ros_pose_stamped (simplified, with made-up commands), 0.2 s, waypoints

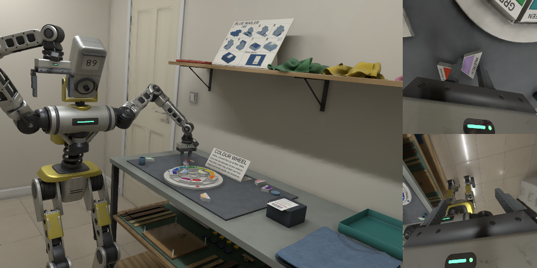R 283 -190 450, 0 0 -100, 0 -100 0, 110. L 79 620 29, 0 0 -100, -23 -97 0, 34. Base. Camera 1523 -562 598, -73 65 -20, 65 76 9
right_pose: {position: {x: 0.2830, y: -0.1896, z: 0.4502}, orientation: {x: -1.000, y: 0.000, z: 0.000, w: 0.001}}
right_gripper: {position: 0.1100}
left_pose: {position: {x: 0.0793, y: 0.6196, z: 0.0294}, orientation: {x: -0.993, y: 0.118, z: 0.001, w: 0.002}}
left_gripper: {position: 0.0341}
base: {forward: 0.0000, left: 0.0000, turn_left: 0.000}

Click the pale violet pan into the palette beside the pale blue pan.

left_pose: {position: {x: 0.0794, y: 0.6194, z: 0.0295}, orientation: {x: -0.993, y: 0.118, z: 0.001, w: 0.002}}
left_gripper: {position: 0.0025}
base: {forward: -0.0001, left: 0.0000, turn_left: 0.000}
